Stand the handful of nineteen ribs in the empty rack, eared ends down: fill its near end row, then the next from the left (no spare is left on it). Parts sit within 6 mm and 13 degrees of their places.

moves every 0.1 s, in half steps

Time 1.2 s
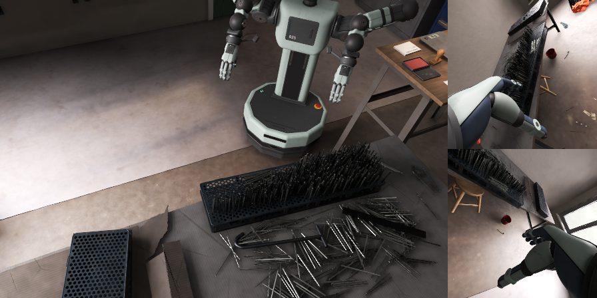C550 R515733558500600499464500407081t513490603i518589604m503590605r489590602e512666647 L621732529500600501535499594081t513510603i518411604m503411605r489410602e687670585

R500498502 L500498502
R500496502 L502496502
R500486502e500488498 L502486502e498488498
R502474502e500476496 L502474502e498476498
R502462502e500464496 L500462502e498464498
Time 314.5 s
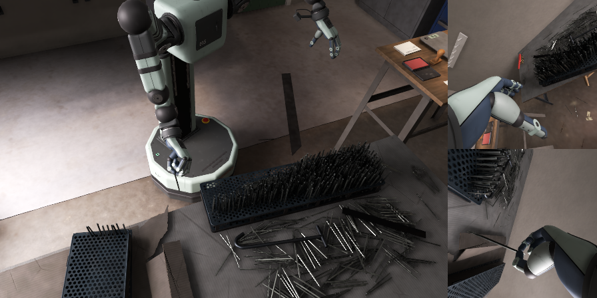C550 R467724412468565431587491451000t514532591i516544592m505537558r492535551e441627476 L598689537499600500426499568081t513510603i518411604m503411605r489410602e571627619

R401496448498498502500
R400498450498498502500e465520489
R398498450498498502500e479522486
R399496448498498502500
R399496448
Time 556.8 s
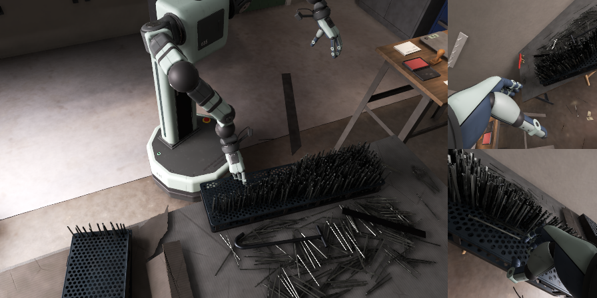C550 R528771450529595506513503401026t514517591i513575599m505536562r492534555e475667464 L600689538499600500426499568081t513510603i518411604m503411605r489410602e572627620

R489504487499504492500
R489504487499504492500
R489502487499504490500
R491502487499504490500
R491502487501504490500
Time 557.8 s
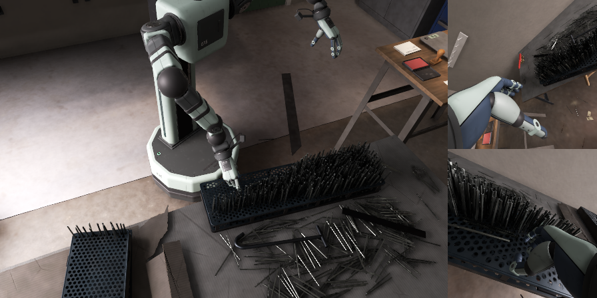C550 R524773443542591503506500400017t514526591i513575599m505536562r492534555e467670461 L600689538499600500426499568081t513510603i518411604m503411605r489410602e572627620

Rt500491500i500499498m499500500
Rt500495500i500496494m499500500
R498500500t500502500i500495493m500500501
Rt500507500i500492495
Ri501490498
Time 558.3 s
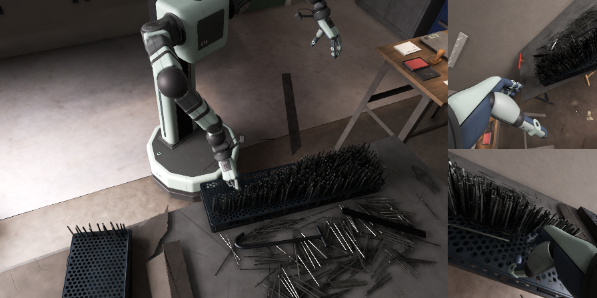C550 R524773443542591503506500400015t514524590i513566592m505536563r492534555e467670461 L600689538499600500426499568081t513510603i518411604m503411605r489410602e572627620

R500498502i501490500
Rt500498501i501489500
Rt500493499i501495499
Rt500502497i501492496m500500498r500500499
Rt500496500i500498500m500500499r500500501
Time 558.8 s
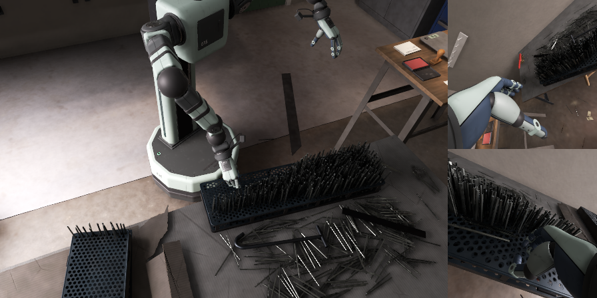C550 R524773443542591503506500400009t514524589i515554590m505536562r492534555e467670461 L600689538499600500426499568081t513510603i518411604m503411605r489410602e572627620

Rt500501501i500497501
Rt501501501m500500501r500500501
Rt500503500
Rt500502499i500498499
Rt500502499i501497499r500500499
R500498502500496502500t500495503i500504503
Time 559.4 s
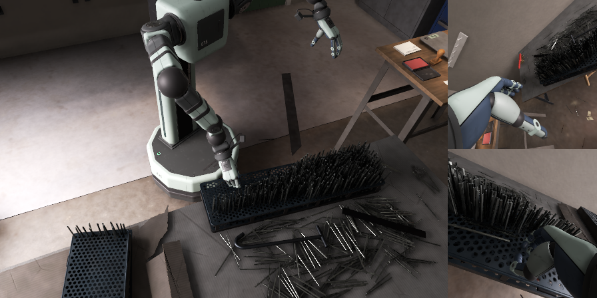C550 R524773443542591503506500400006t514526590i515551591m505536562r492534556e467670461 L600689538499600500426499568081t513510603i518411604m503411605r489410602e572627620

R502496502500494502500t499484507i498516507
R504496502500494502500t498480507i497524507
R504496504500494502500
R504496504500494504500t499489502r500500501
R504496504500494504500
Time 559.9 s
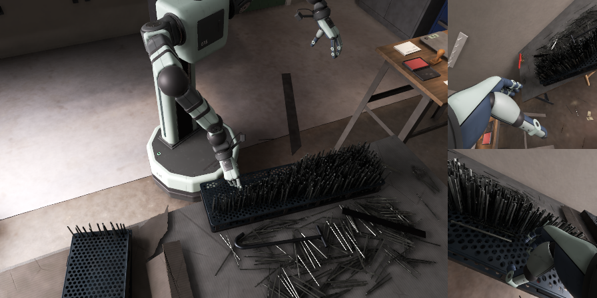C550 R525773444539592505512500401037t513506597i512574599m505536562r492534555e468669461 L600689538499600500426499568081t513510603i518411604m503411605r489410602e572627620

R504496502500494502500t500497500
R504498502500492502500
R504498502500492504500
R504496504500494504500
R504496504500494504500
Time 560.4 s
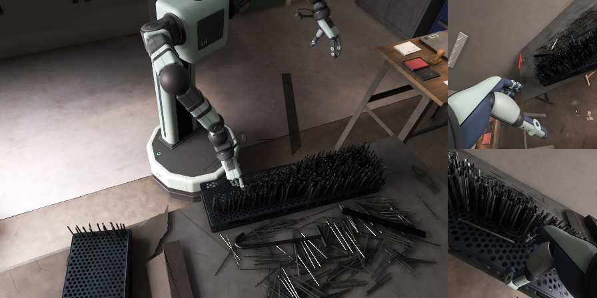C550 R527772444536593507518501402040t513503597i512575599m505536562r492534556e469667462 L600689538499600500426499568081t513510603i518411604m503411605r489410602e572627620

R504498504500494502500
R502498502500494502500
R502496502500494502500
R504496502500494504500
R504496504500494504500
